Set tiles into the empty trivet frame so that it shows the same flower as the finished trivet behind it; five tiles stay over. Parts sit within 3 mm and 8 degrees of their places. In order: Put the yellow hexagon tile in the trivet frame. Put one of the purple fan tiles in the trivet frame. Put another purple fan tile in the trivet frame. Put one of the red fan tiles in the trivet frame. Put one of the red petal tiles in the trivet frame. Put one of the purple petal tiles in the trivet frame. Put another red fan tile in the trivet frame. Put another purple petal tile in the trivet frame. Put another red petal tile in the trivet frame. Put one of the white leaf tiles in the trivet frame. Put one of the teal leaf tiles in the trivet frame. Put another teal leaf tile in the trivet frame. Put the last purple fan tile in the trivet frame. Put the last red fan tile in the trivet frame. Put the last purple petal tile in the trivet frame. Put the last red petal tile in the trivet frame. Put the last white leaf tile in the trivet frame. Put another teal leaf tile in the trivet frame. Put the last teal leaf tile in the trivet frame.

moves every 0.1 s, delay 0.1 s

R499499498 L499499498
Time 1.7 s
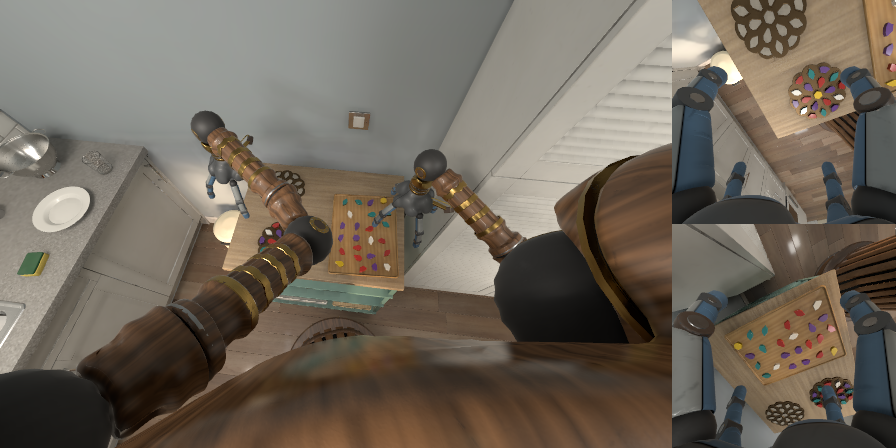C564 R560706359500600500403500475195t500390679i609500679m500609679r391500679e622649276 L415696383500600500597500525196t500610679i610500679m500390679r390500679e483632304 E486563

L501499496
L504499493
L511500487
L518500481
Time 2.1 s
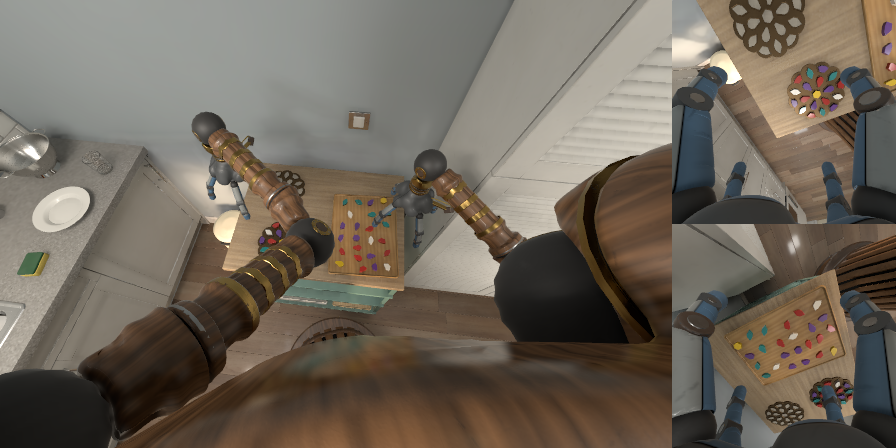C564 R560706359500600500403500475195t500390679i609500679m500609679r391500679e622649276 L417696380500600500597500525196t500610679i610500679m500390679r390500679e485633301 E486563

L524499475
L528499470
L527499471
R499499499 L523500475
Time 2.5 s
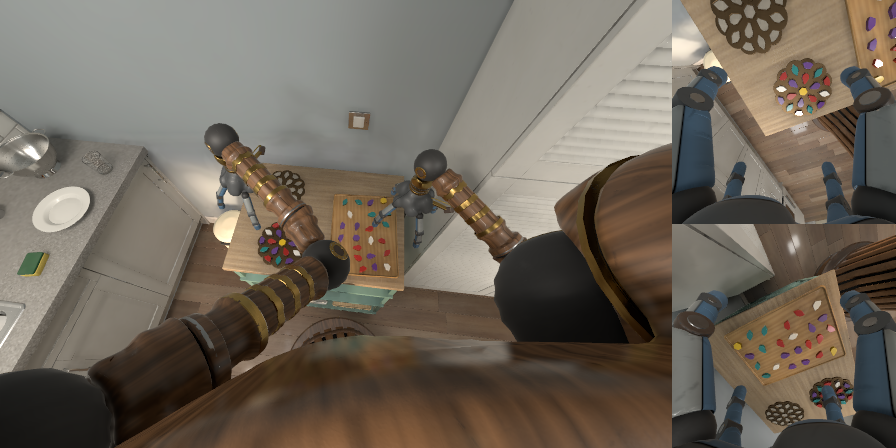C564 R560706359500600500403500475195t500390679i609500679m500609679r391500679e621649276 L429695369500600501597500525196t500610679i610500679m500390679r390500679e494638288 E486563

L514501483
L507500491
hold
hold
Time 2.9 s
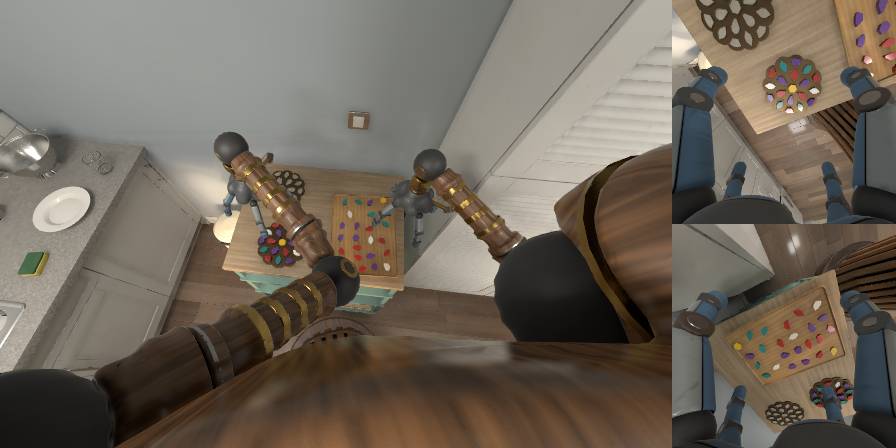C564 R559706359500600500403500475195t500390679i609500679m500609679r391500679e621649277 L433696365500600500597500525196t500610679i610500679m500390679r390500679e497640283 E486563

hold
L500499498
hold
hold
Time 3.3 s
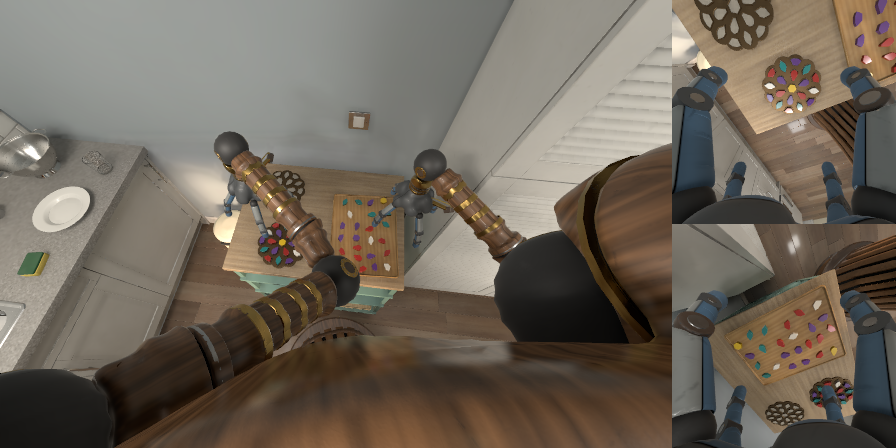C564 R560706359500600500403500475195t500390679i609500679m500609679r391500679e621649276 L433696364500600500597500525196t500610679i610500679m500390679r390500679e497639283 E486563

R499499498
R499498497 L498499497
hold
R499499498
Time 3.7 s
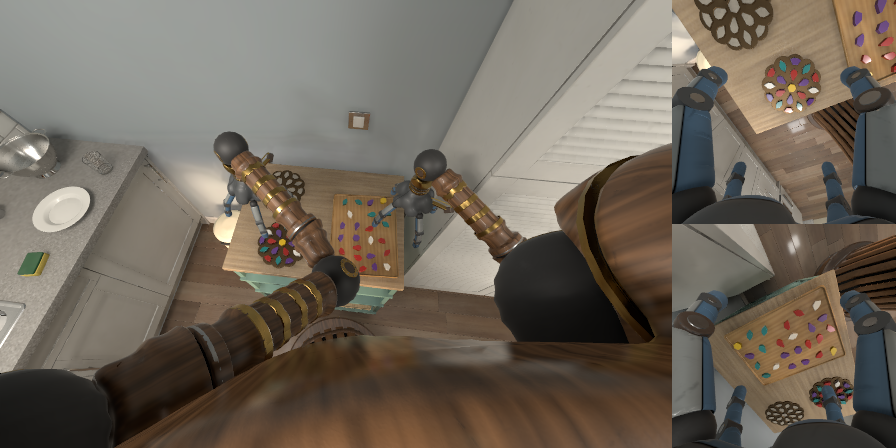C564 R560706359500600500403500475195t500390679i609500679m500609679r391500679e622649276 L433695364500600500597500525196t500610679i610500679m500390679r390500679e497639283 E486563

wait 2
Ri501500500r499500500
Ri507500497r493500497
Ri517500492r483500492
Ri526500486r474500486
Ri529500482r471500482
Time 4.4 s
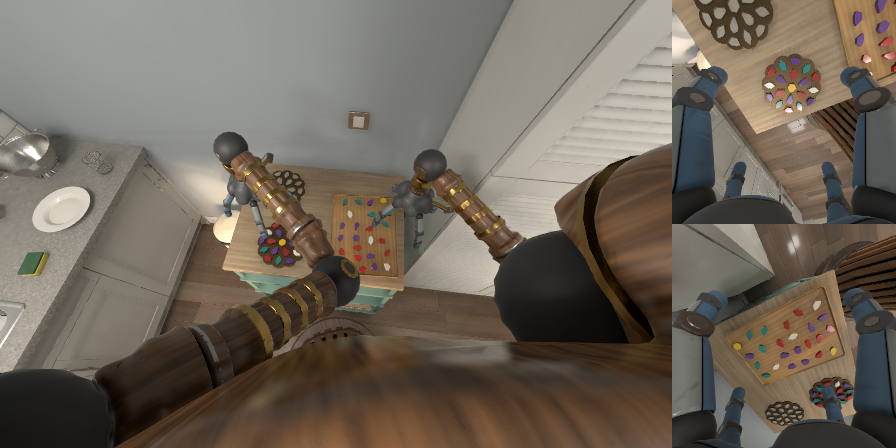C564 R559706359500600500403500475195t500390679i620500674m500609679r380500674e622649276 L433695364500600500597500525196t500610679i610500679m500390679r390500679e497639283 E486563

hold
Ri511500491r489500491
hold
hold
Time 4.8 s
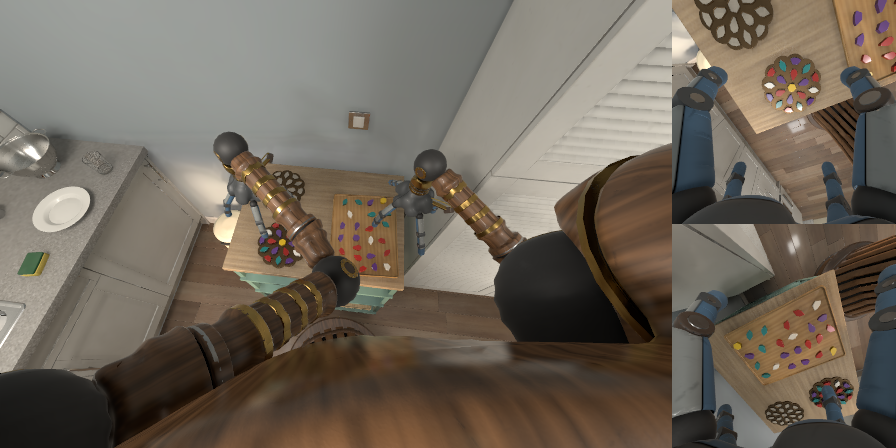C564 R559706359500600500403500475195t500390679i645500659m500609679r355500659e622649276 L433695364500600500597500525196t500610679i610500679m500390679r390500679e497639283 E486563

Rt500503500m500497500
Rt500509500m500491500
Rt500512500m500488500
Rt500510500m500489500
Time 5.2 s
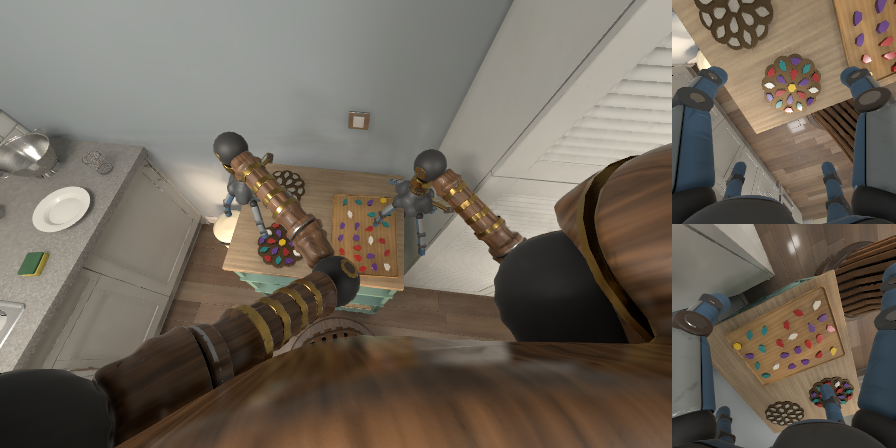C564 R559706359500600500403500475182t500399679i646500657m500601679r354500657e622649276 L433695364500600500597500525196t500610679i610500679m500390679r390500679e497639283 E486563

Rt500507500m500489500
Rt500505500m500489500
Rt500505500m500489500
Rt500506500m500489500
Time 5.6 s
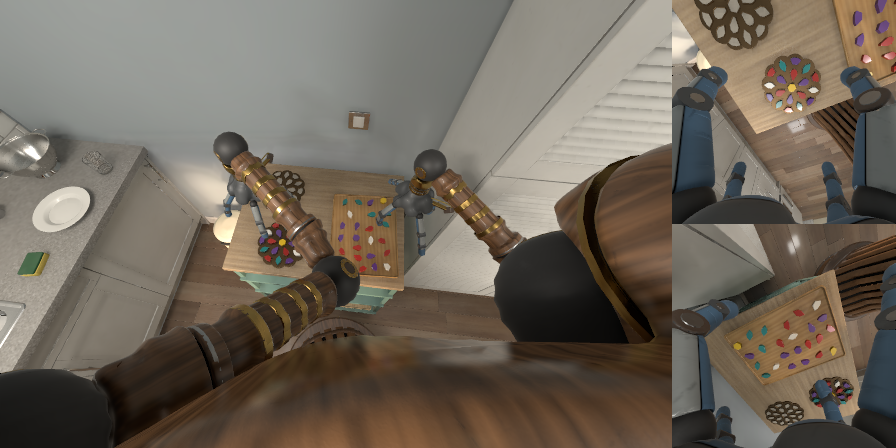C564 R559706359500600500403500475160t500408679i646500657m500587679r354500657e622649276 L433695364500600500597500525196t500610679i610500679m500390679r390500679e497639283 E486563

Rt500508500m500489500
Rt500508500m500489500
Rt500508500m500489500
Rt500508500m500489500
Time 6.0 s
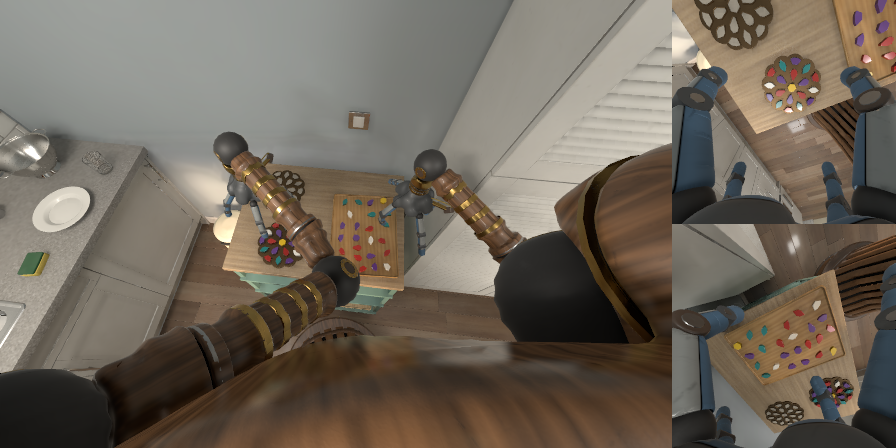C564 R559706359500600500403500475137t500417679i646500657m500574679r354500657e622649276 L433695364500600500597500525196t500610679i610500679m500390679r390500679e497639283 E486563

Rt500508500m500488500
Rt500508500m500488500
Rt500508500m500488500
Rt500509500m500487500
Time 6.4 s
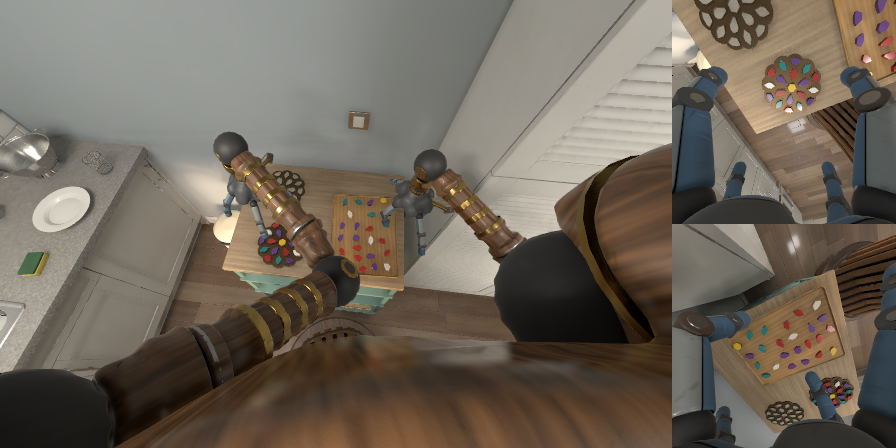C564 R559706359500600500403500475113t500427679i646500657m500560679r354500657e622649276 L433695364500600500597500525196t500610679i610500679m500390679r390500679e497639283 E486563

Rt500511500m500487500
Rt500512500m500487500
Rt500512500m500487500
Rt500513500m500487500
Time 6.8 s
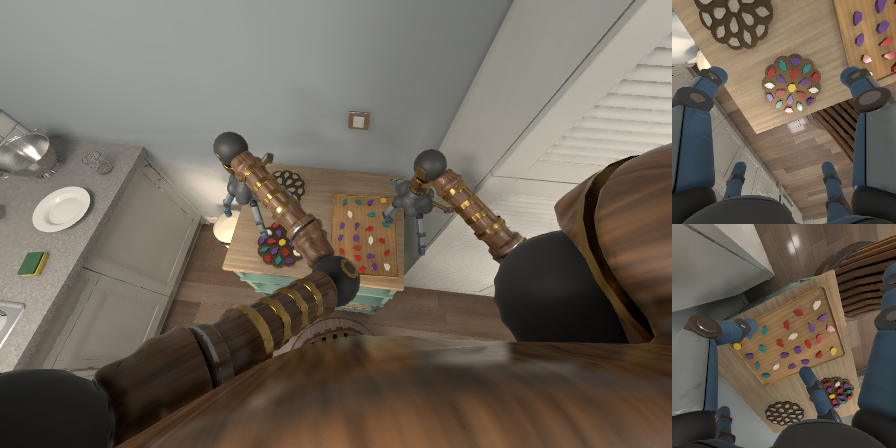C564 R559706359500600500403500475084t500442679i646500657m500545679r354500657e622649276 L433695364500600500597500525196t500610679i610500679m500390679r390500679e497639283 E486563

Rt500513499m500487499
Rt500513499m500486499
Rt500513500m500492500
Rt500511500m500495500
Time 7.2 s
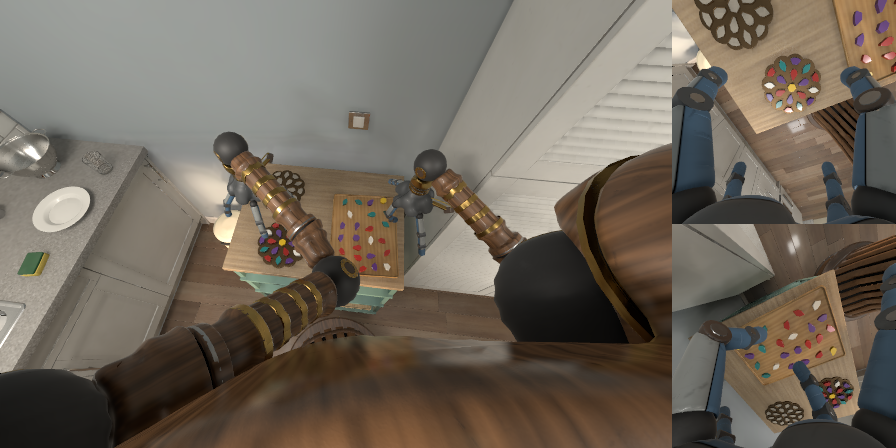C564 R559706359500600500403500475052t500458679i646500657m500530679r354500657e622649276 L433695364500600500597500525196t500610679i610500679m500390679r390500679e497639283 E486563

Rt500511500m500496500
Rt500512500
Rt500503499i499500501m500493498r501500501
Rt500509495i495500504m500483492r505500504
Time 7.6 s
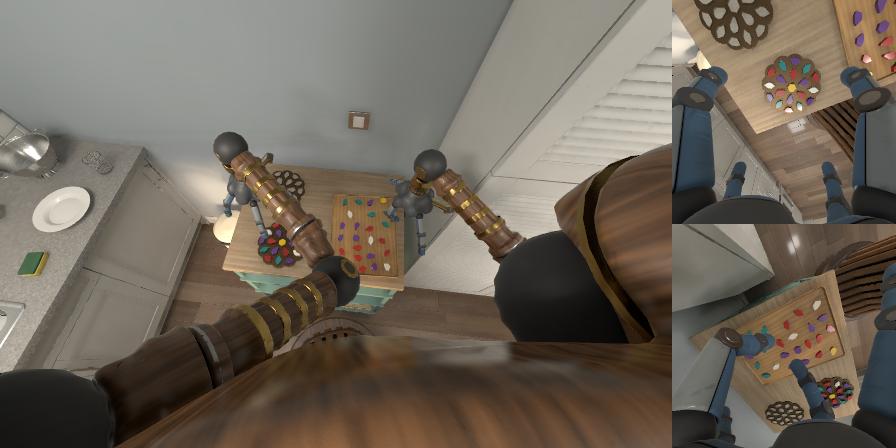C564 R559706359500600500403500475035t500471679i646500657m500526679r354500657e622649276 L433695364500600500597500525196t500610679i610500679m500390679r390500679e497639283 E486563

Rt500503500i501500500m500501500r499500500
Rt500505499i499500501m500496498r501500501
Rt500507497i495500505m500493496r505500505
Rt500499502i501500499m500506503r499500499
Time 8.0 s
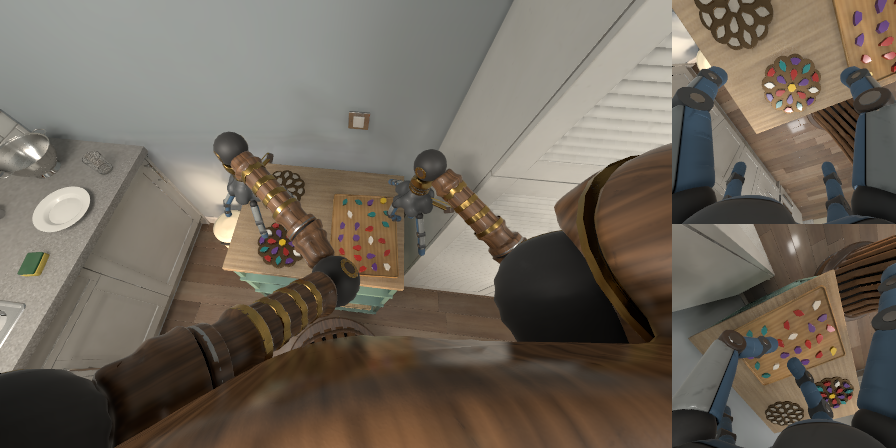C564 R559706359500600500403500475021t500477676i644500659m500518675r356500659e622649276 L433695364500600500597500525196t500610679i610500679m500390679r390500679e497639283 E486563

Rt500497503
B500501501
Ri505500496r495500496 B503506507
Rm500501500 B507514518
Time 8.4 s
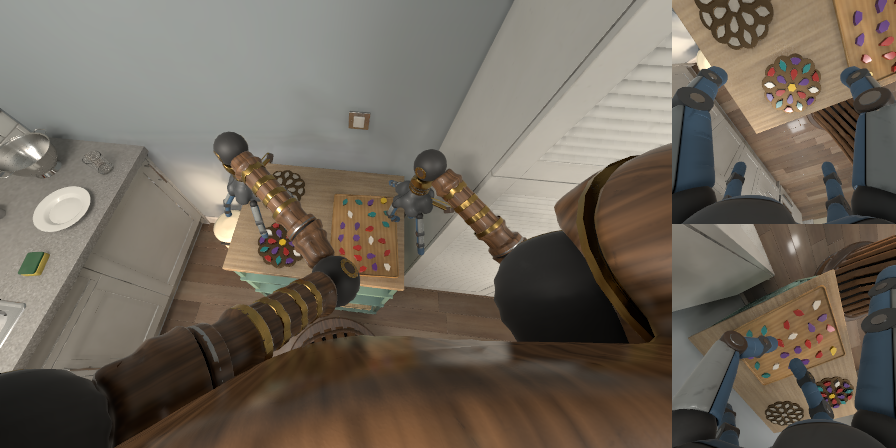C564 R559706359500600500403499475032t500474679i643500660m500526679r357500660e620649276 L432695364500600500597501525196t500610679i610500679m500390679r390500679e496640284 E486563

Ri503500497r497500497 B512524530
B515534542
B519543552
B521550560
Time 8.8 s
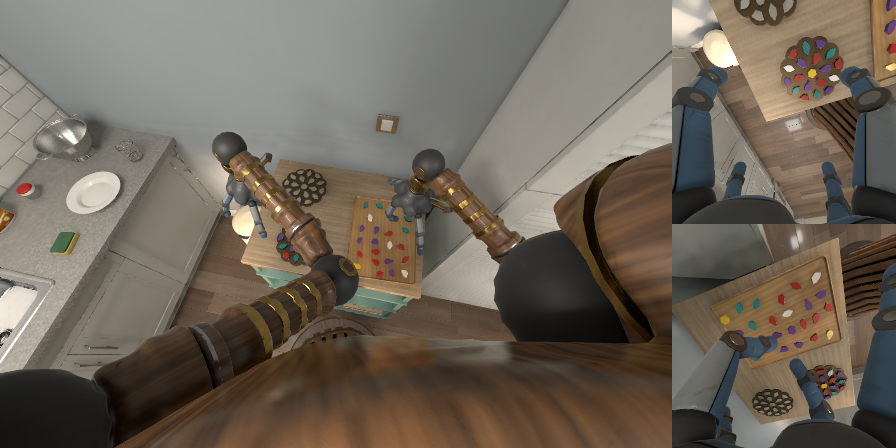C564 R557706359499600500403499475032t500474679i646500657m500526679r354500658e618650277 L431695364499600500597501525196t500610679i610500679m500390679r390500679e494640284 E486563

B523555567
B524559572
B525561575
B525561575
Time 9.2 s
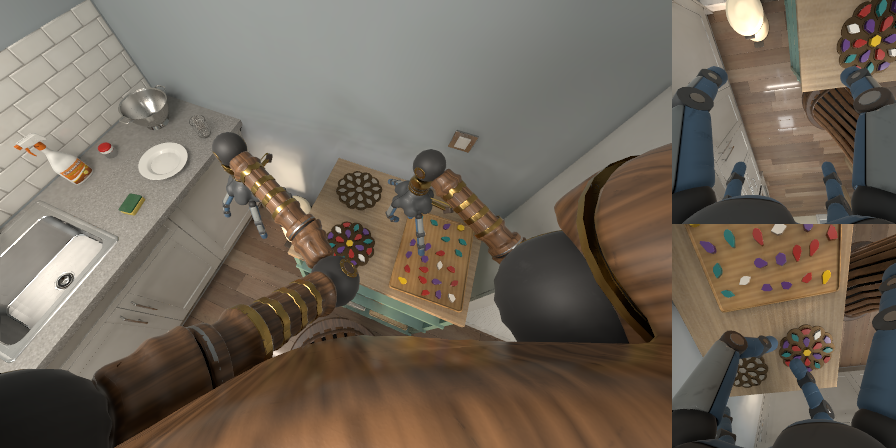C564 R559706358500600500403500475032t500474679i646500657m500526679r354500657e621649275 L432695363500600500597500525196t500610679i610500679m500390679r390500679e497640282 E486563

B524560574
B524557571
B522553565
B520547558
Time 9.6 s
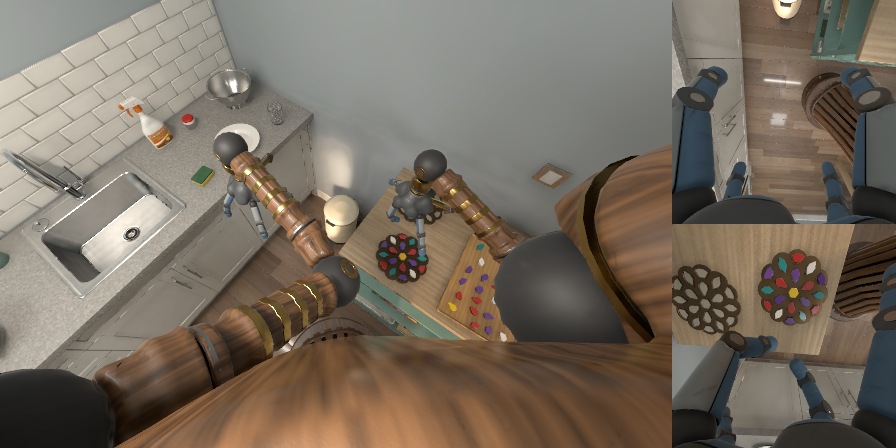C564 R560706358500600499403500475032t500474679i646500657m500526679r354500657e623649275 L433696363500600500597500525196t500610679i610500679m500390679r390500679e499640282 E486563

R501499497501500500500 B517540549
R502499497 B514531539
B510521527
B506511515
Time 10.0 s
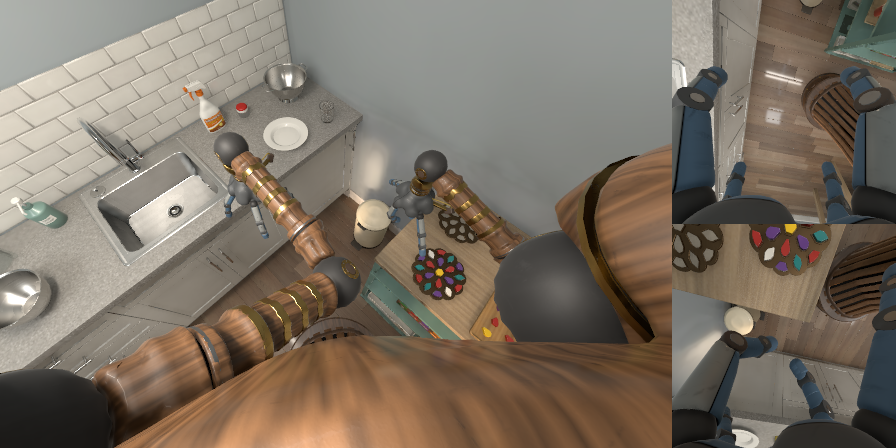C564 R561705358501600500403501475032t500474679i646500657m500526679r354500657e625649275 L434696363501600500597499525196t500610679i610500679m500390679r390500679e500639282 E486563

hold
hold
hold
hold
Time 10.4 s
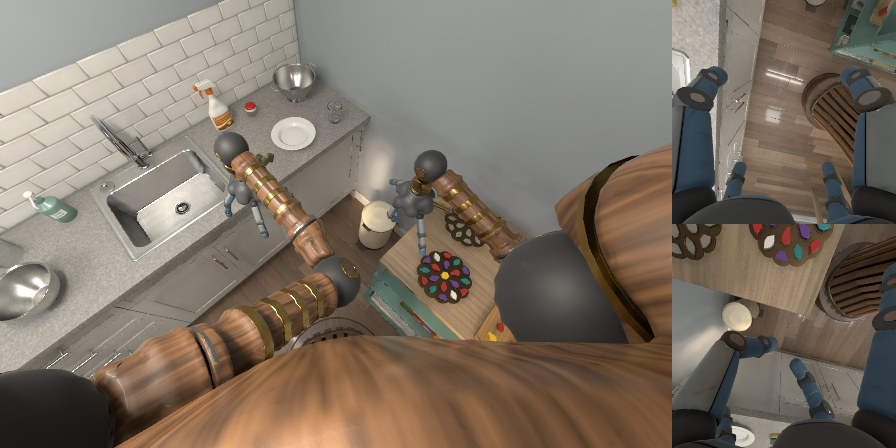C564 R560706359500600500403500475032t500474679i646500657m500526679r354500657e621649276 L433695364500600500597500525196t500610679i610500679m500390679r390500679e497639283 E486563

hold
hold
hold
hold
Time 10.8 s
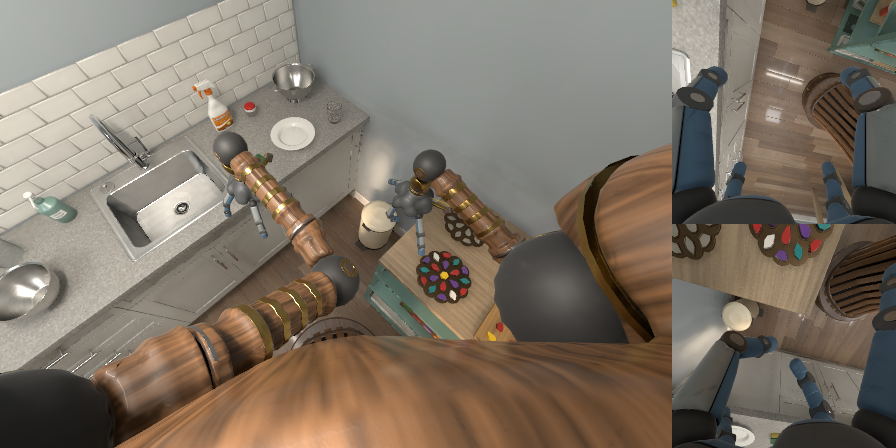C564 R559706359500600500403500475032t500474679i646500657m500526679r354500657e622649276 L433696364500600500597500525196t500610679i610500679m500390679r390500679e498640283 E486563

hold
R501499498 L501499498
L499499498
hold
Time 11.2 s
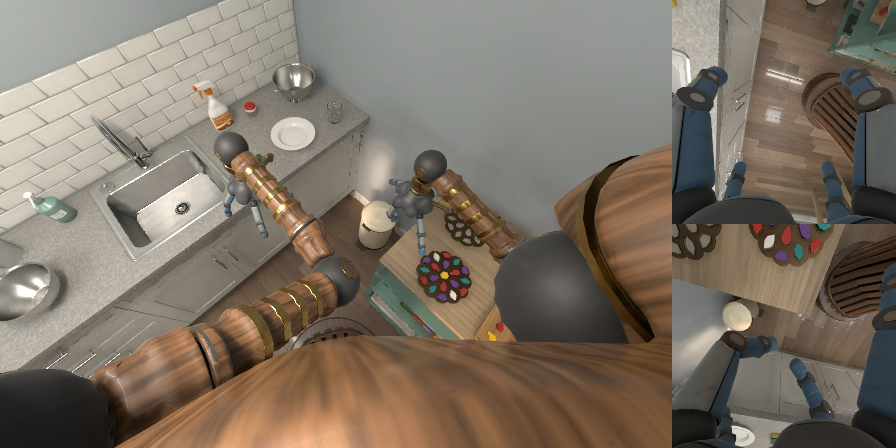C564 R559706359500600500403500475032t500474679i646500657m500526679r354500657e621649276 L433695364500600500597500525196t500610679i610500679m500390679r390500679e497640283 E486563

Re499505504 Le500502504
hold
R499498499e500508504 L499499499e501506504
Re501509505 L500498499e501507504
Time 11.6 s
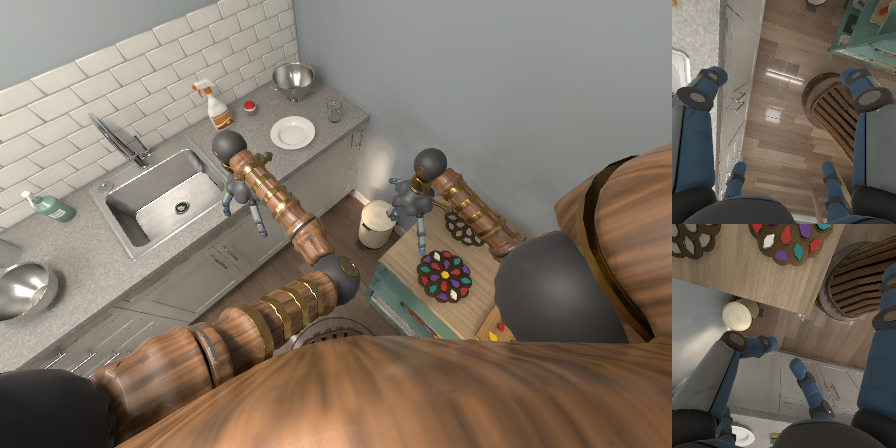C564 R559703359500600500403500475032t500474679i646500657m500526679r354500657e622649277 L433693364500600500597500525196t500610679i610500679m500390679r390500679e498639284 E486563

Re501511505 Le501508505
Re500511506 Le501507506
Re500513506 Le501509506
Re500514507 Le501510506
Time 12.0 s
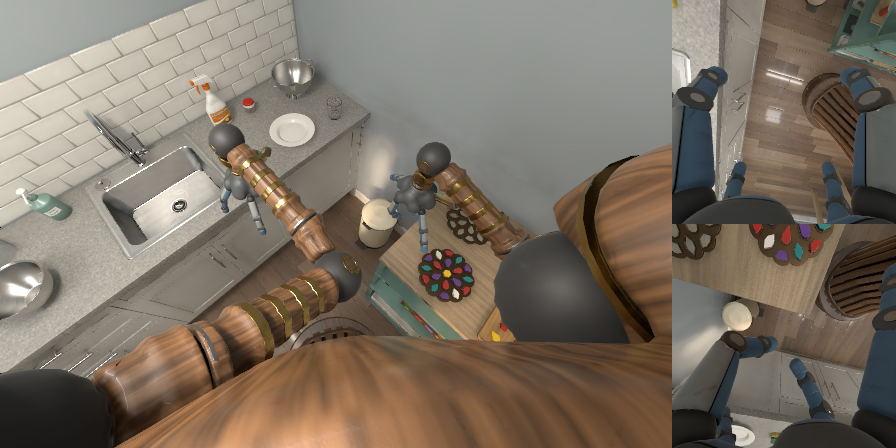C564 R559697359500600500403500475032t500474679i646500657m500526679r354500657e622649278 L433687364500600500597500525196t500610679i610500679m500390679r390500679e498637286 E486563

Re500515508 Le502510507
Re501516508 Le502511508
Re501517509 Le501512508
Re500517510 Le501512508
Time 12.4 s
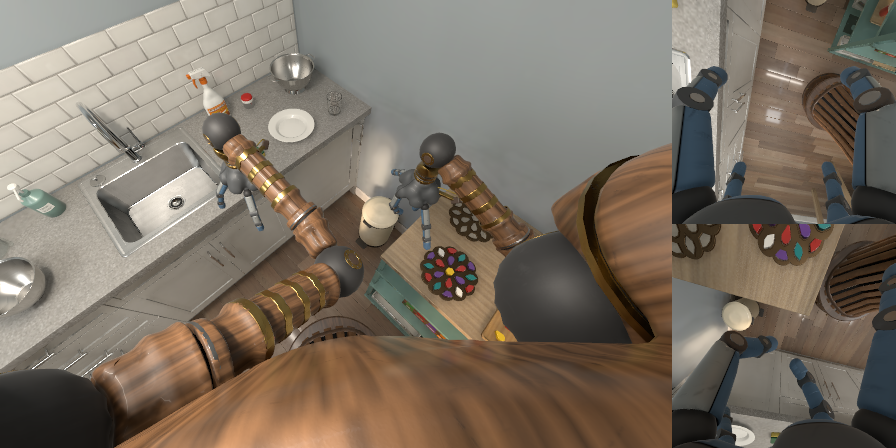C564 R559689359500600500403500475032t500474679i646500657m500526679r354500657e623648281 L433679364500600500597500525196t500610679i610500679m500390679r390500679e499634288 E486563

Re500517510 Le501512508
Re501517510 Le501512509
Re504514513 Le501512509
Re509509515 Le501512509
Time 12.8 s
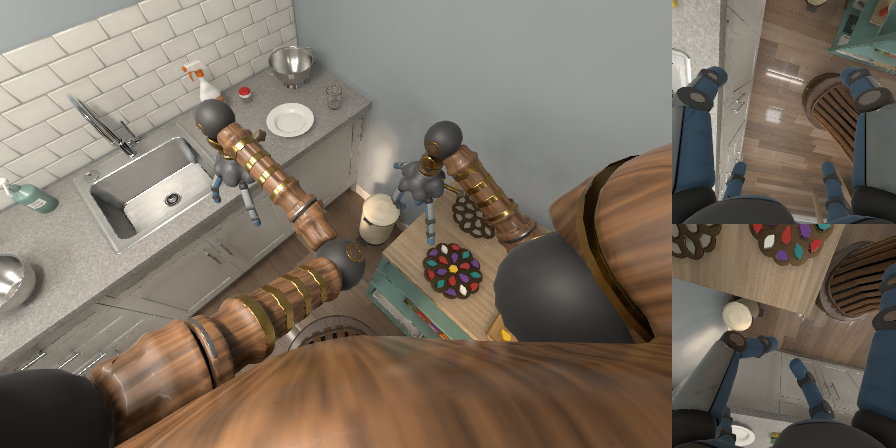C564 R559680359500600500403500475032t500474679i646500657m500526679r354500657e623646285 L433670364500600500597500525196t500610679i610500679m500390679r390500679e500631291 E486563

Re513503517 Le501512509
Re515500517 Le501511509
Re514500516 Le501511509
Re512501516 Le502509509
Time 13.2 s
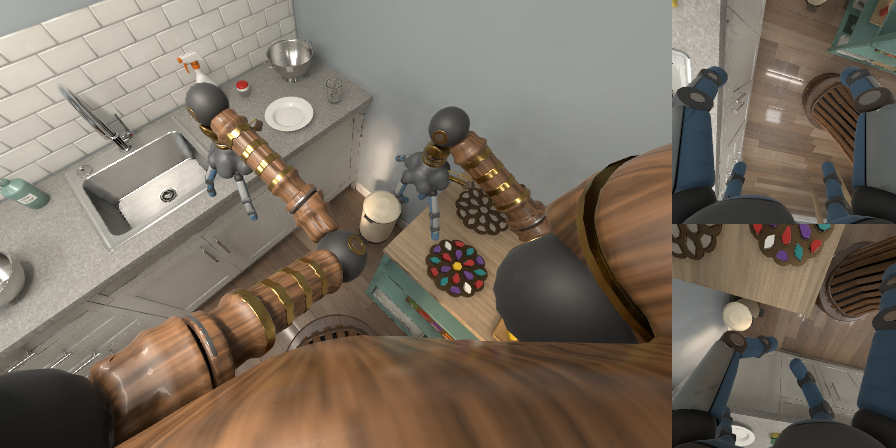C564 R559671359500600500403500475032t500474679i646500657m500526679r354500657e629638291 L433661364500600500597500525196t500610679i610500679m500390679r390500679e501627294 E486563

Re511502515 Le505505510
Re510502515 Le506502511
Re509502514 Le507501511
Re508503514 Le506501510
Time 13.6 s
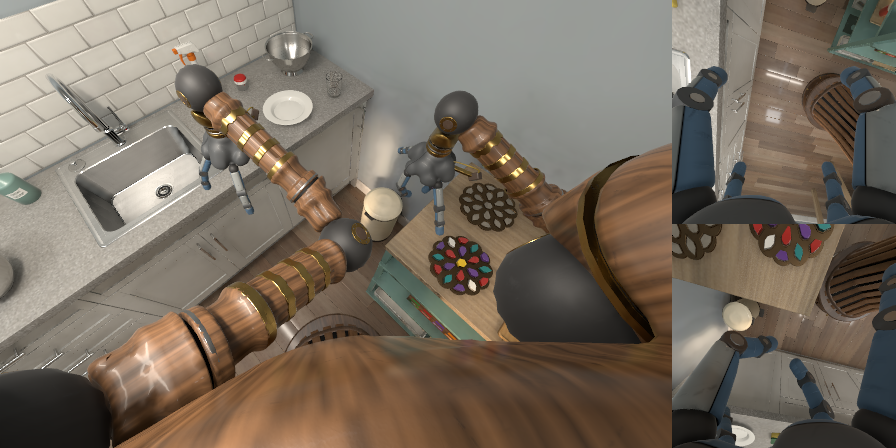C564 R559662359500600500403500475032t500474679i646500657m500526679r354500657e634630297 L433652364500600500597500525196t500610679i610500679m500390679r390500679e503620298 E486563

Re508503513 Le506502509
Re507503513 Le505503509
Re506504512 Le504503509
Re505505512 Le504503508
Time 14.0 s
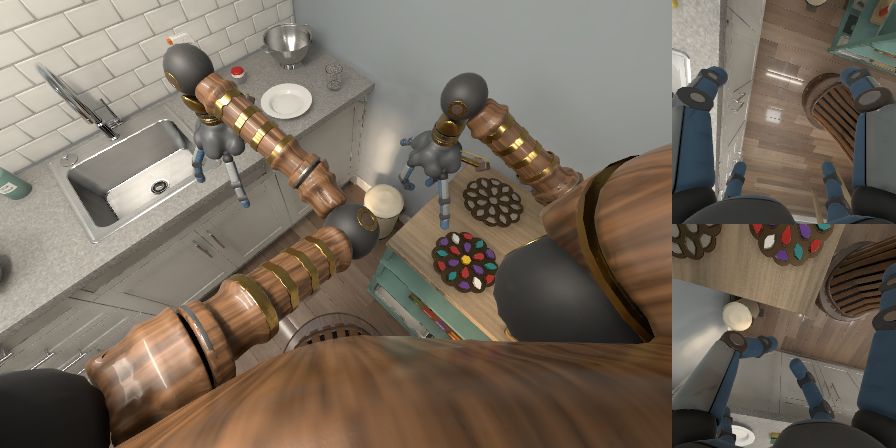C564 R559653359500600500403500475032t500474679i646500657m500526679r354500657e637622303 L433643364500600500597500525196t500610679i610500679m500390679r390500679e506612302 E486563

Re504504510 Le503502507
Re504502508 Le503501506
R498500498e503501506 Le502501504
Re503501505 Le502501504
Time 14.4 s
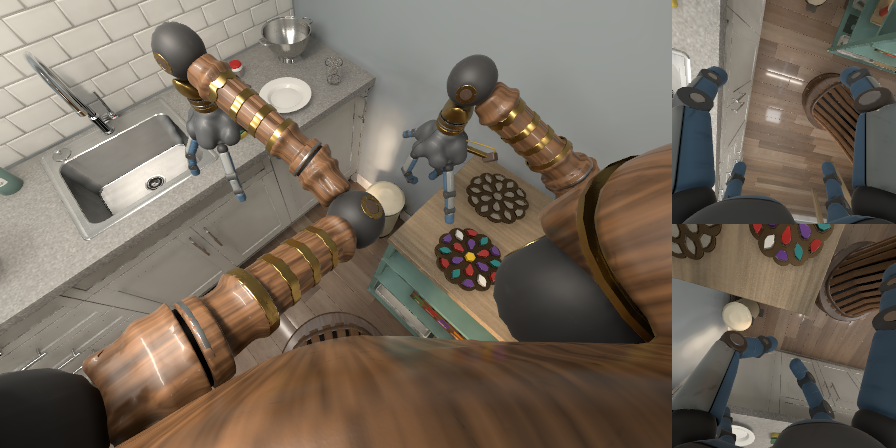C564 R559646359500600500403500475032t500474679i646500657m500526679r354500657e639616306 L433636364500600500597500525196t500610679i610500679m500390679r390500679e507607304 E486563

R499500498 L499501498
Re501502503 Le501501502
hold
hold
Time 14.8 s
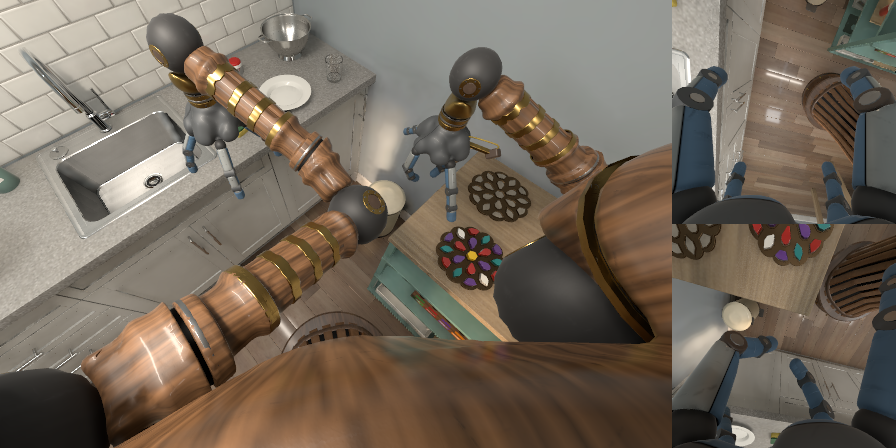C564 R559644358500600500403500475032t500474679i646500657m500526679r354500657e640614308 L433634364500600500597500525196t500610679i610500679m500390679r390500679e508604305 E486563

L499499499
hold
hold
E493498
E473494
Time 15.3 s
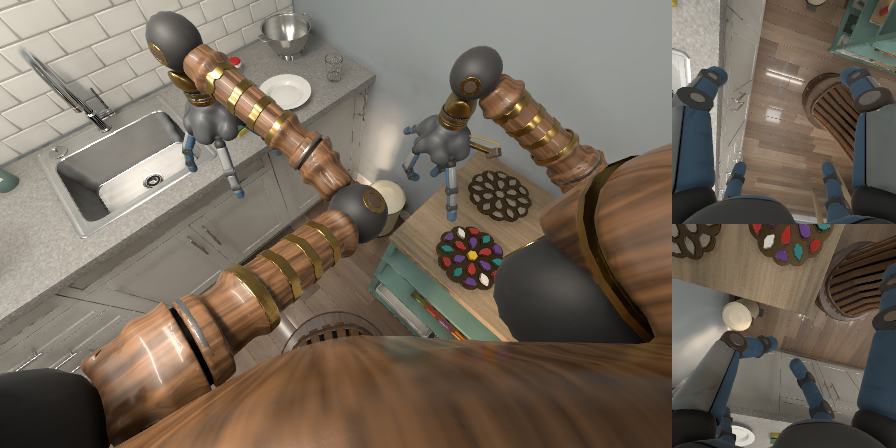C564 R559644359500600500403500475032t500474679i646500657m500526679r354500657e639614308 L432634364500600500597500525196t500610679i610500679m500390679r390500679e507604305 E485563

E442487
E409480
E381474
E362470
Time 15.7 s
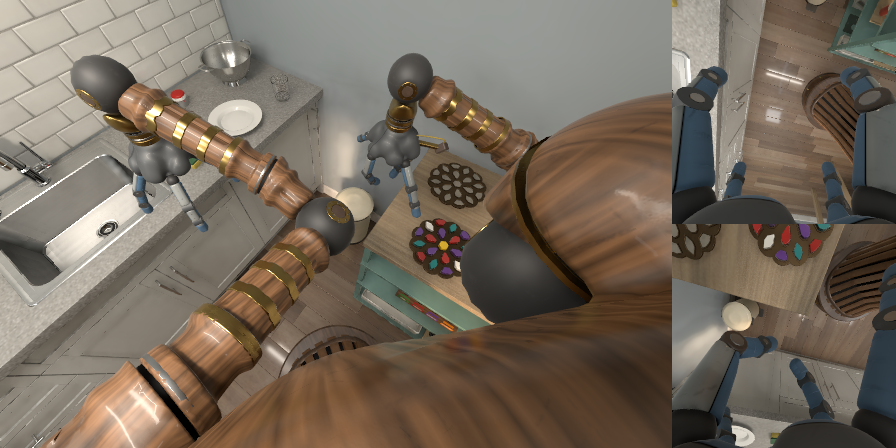C559 R515645370500600500417500445032t500474679i646500657m500526679r354500657e608616349 L394635334500600500583500555196t500610679i610500679m500390679r390500679e484605303 E466559

E354468
E357468
E372471
E397477
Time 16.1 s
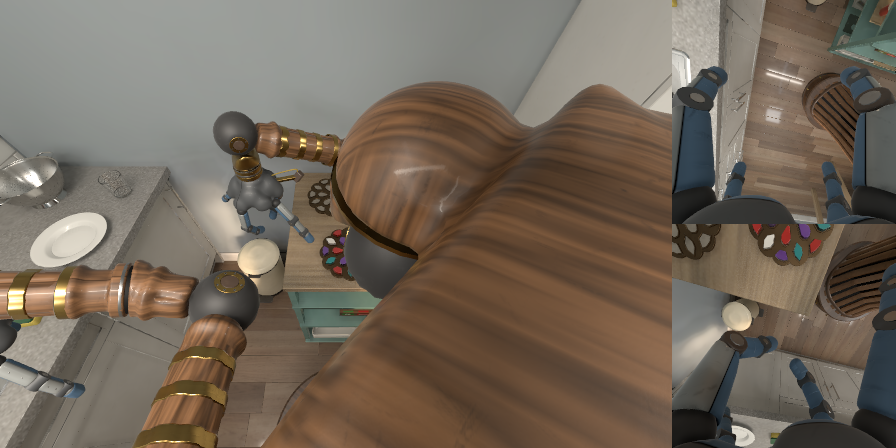C552 R432648353500600500464500407032t500474679i646500657m500526679r354500657e520618389 L354637253500600500536500593196t500610679i610500679m500390679r390500679e446608279 E431551

E431485
hold
hold
hold
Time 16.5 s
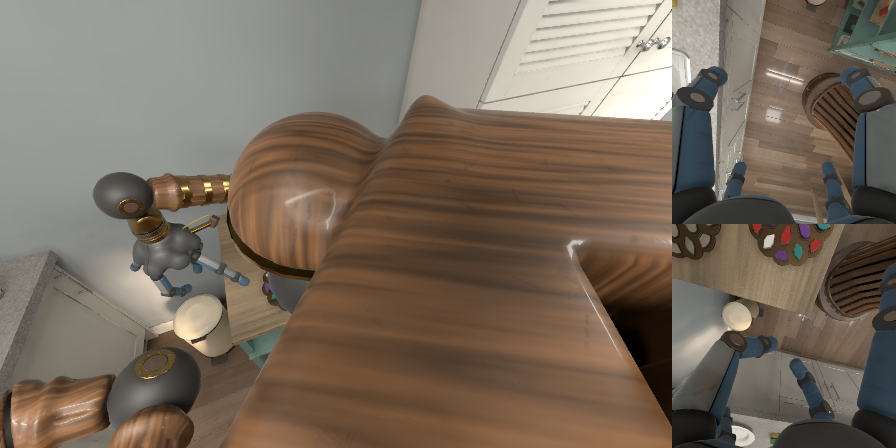C549 R405649333500600500487500401032t500474679i646500657m500526679r354500657e483619389 L353638218500600500513500599196t500610679i610500679m500390679r390500679e436609265 E417548

hold
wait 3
E507500
E530499
E563497
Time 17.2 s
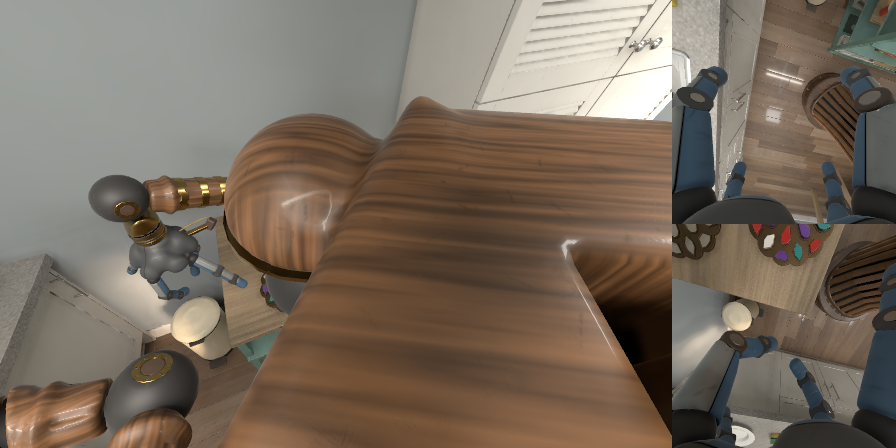C548 R409649336500600500484500401032t500474679i646500657m500526679r354500657e488619389 L353638222500600500516500599196t500610679i610500679m500390679r390500679e437609267 E419548

E597495
E621494
E631494
E625495
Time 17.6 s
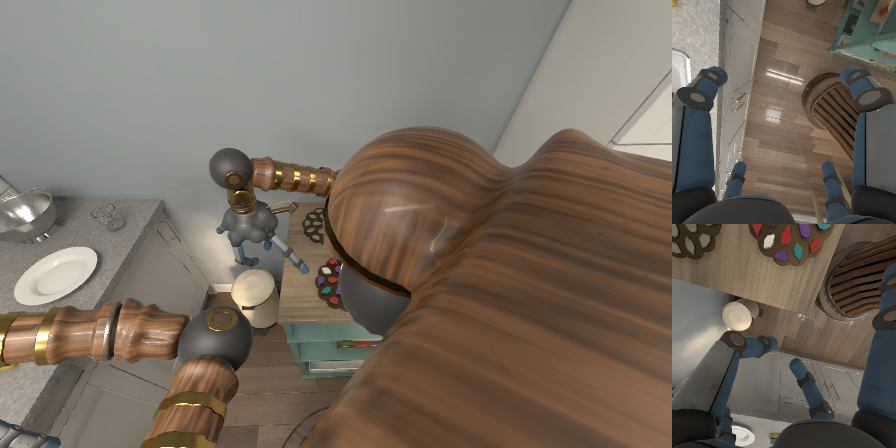C547 R466649365500600500441500419032t500474679i646500657m500526679r354500657e560620377 L365639288500600500559500581196t500610679i610500679m500390679r390500679e460609290 E446547

E604496
E571497
hold
hold
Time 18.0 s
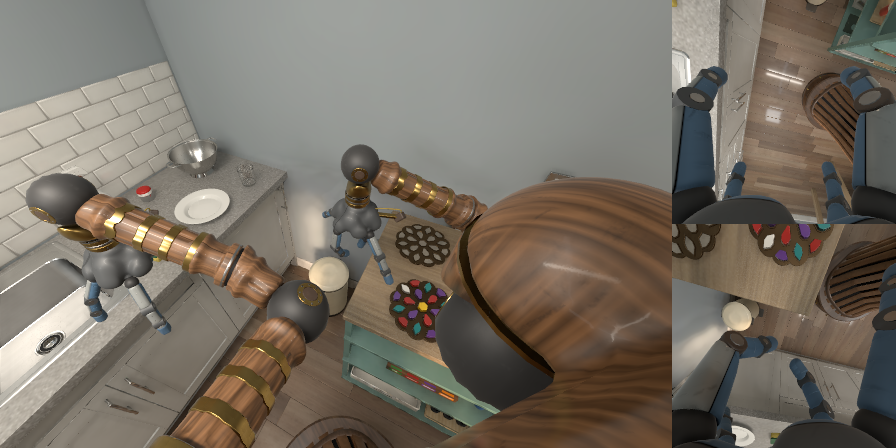C546 R517649367500600500416500446032t500474679i646500657m500526679r354500657e609620344 L395639332500600500584500554196t500610679i610500679m500390679r390500679e485610300 E467546

hold
hold
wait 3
B501501498
B503502491
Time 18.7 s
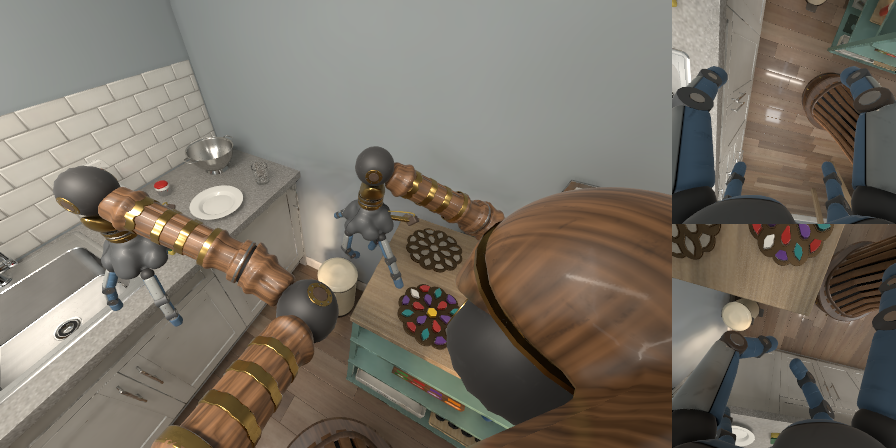C546 R519649367500600500415500447032t500474679i646500657m500526679r354500657e611620342 L397639334500600500585500553196t500610679i610500679m500390679r390500679e486610300 E468546

B506504481
B509505471
B513507462
B515508454
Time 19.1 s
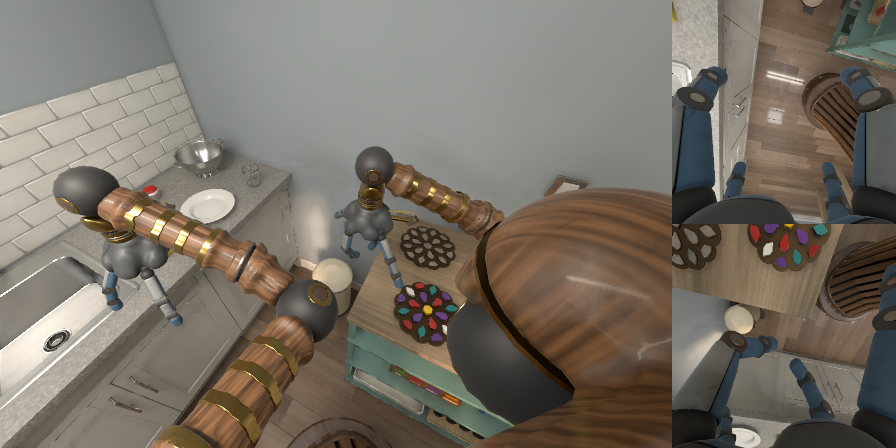C546 R519649367500600500415500447032t500474679i646500657m500526679r354500657e612620341 L397639334500600500585500553196t500610679i610500679m500390679r390500679e486610301 E468546

B517509446
B520510439
B522512433
B523513428
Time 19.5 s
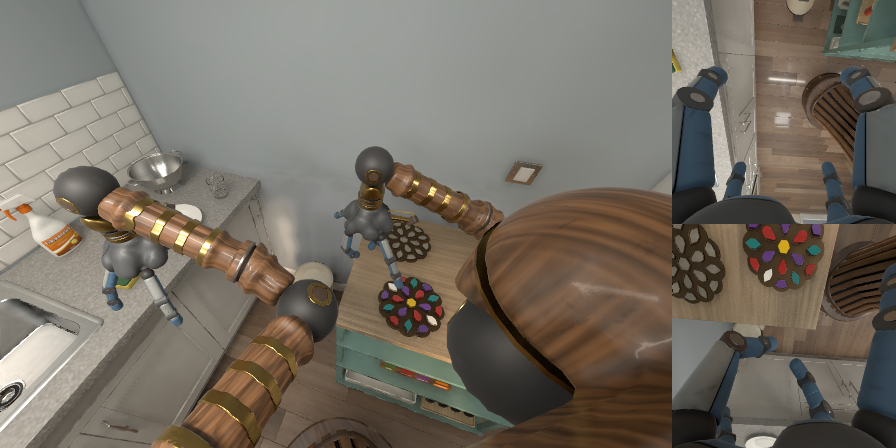C546 R519649367500600500415500447032t500474679i646500657m500526679r354500657e613620340 L397639334500600500585500553196t500610679i610500679m500390679r390500679e487610302 E468546

B524513425
B526513422
B526513420
B526513420
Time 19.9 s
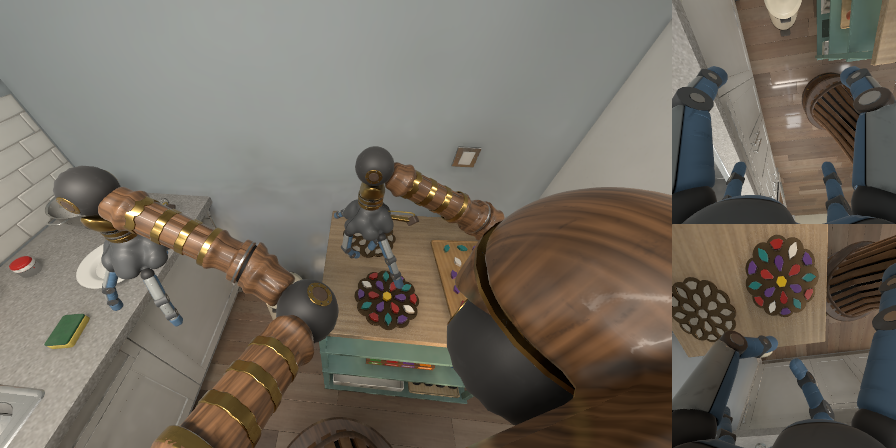C546 R519649367500600500415500447032t500474679i646500657m500526679r354500657e614620340 L397639334500600500585500553196t500610679i610500679m500390679r390500679e487610302 E468546

B526513421
B526513423
B524513426
B522512430
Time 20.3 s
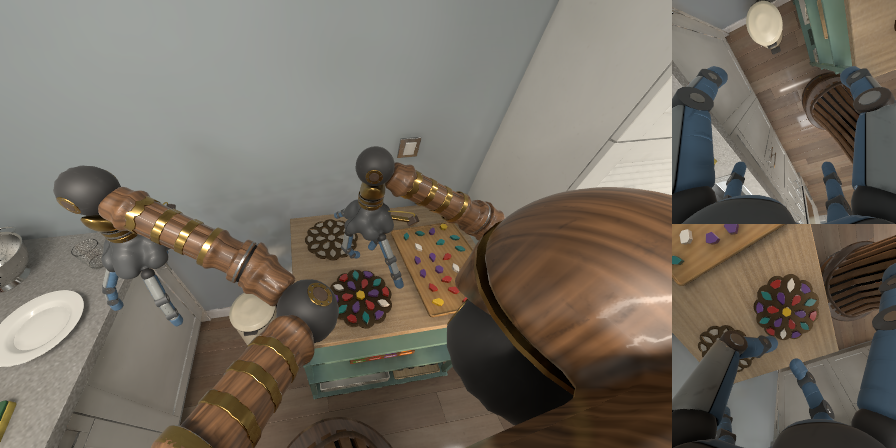C546 R519649367500600500415500447032t500474679i646500657m500526679r354500657e613620340 L397639334500600500585500553196t500610679i610500679m500390679r390500679e487610301 E468546

B521511435
B519510442
B516509449
B514507457
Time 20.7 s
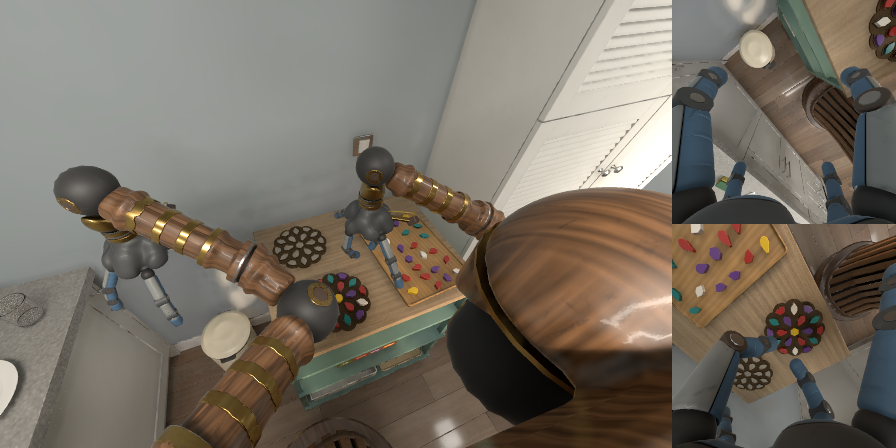C546 R519649367500600500415500447032t500474679i646500657m500526679r354500657e613620340 L397639334500600500585500553196t500610679i610500679m500390679r390500679e487610301 E468546

B511506466
B508505475
B505503484
hold
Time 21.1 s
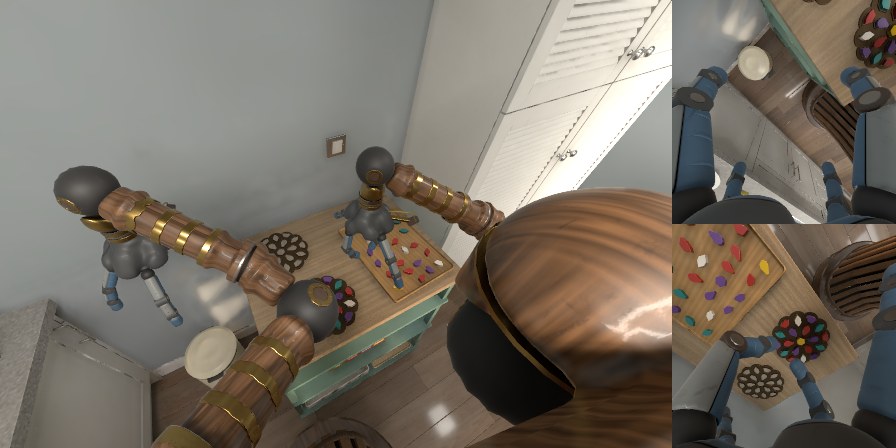C546 R519649367500600500415500447032t500474679i646500657m500526679r354500657e612620341 L397639334500600499585500553196t500610679i610500679m500390679r390500679e486610300 E468546

hold
hold
hold
hold
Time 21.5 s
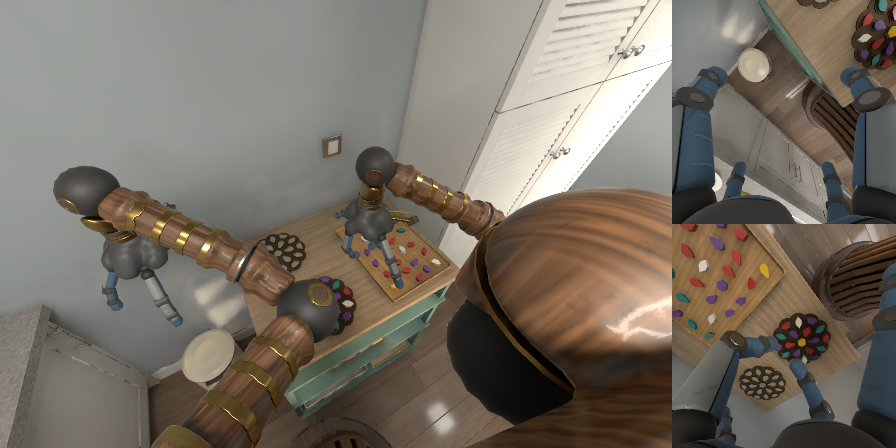C546 R519649367500600500415500447032t500474679i646500657m500526679r354500657e611620342 L397639334500600500585500553196t500610679i610500679m500390679r390500679e486610300 E468546

L495500496e499496502
L489502492e498490505
L480503486e496481510
L472505480e493473514
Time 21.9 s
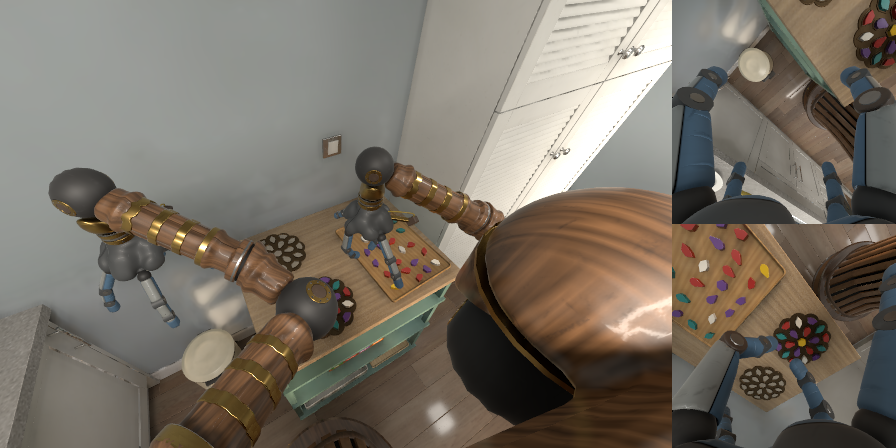C546 R519650367500600500415500447032t500474679i646500657m500526679r354500657e611620342 L393640332500600500585500553196t500610679i610500679m500390679r390500679e485606302 E468546

L465506476e489465517
L459507473e483459519
L457508472e474456520
L457508471e468475516
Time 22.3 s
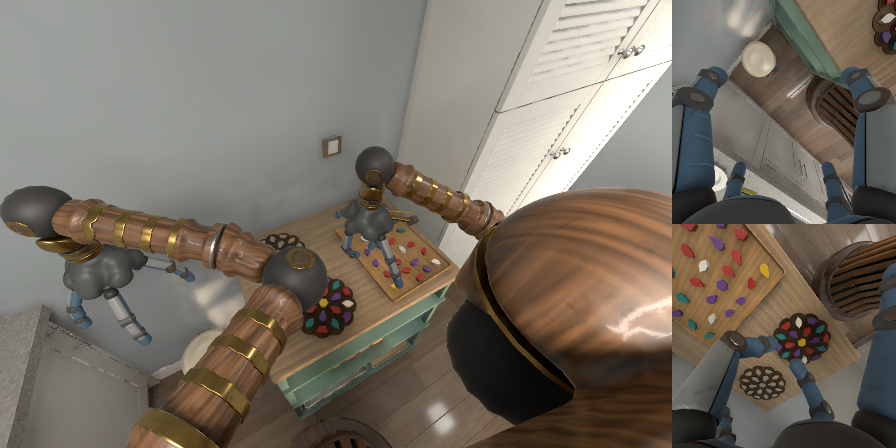C546 R519649367500600500415500447032t500474679i646500657m500526679r354500657e611620342 L378643322501600500585499552196t500610679i610500679m500390679r390500679e477588311 E468546

L457508471e463496512
L458508472e461505509
L464506476
L472504481
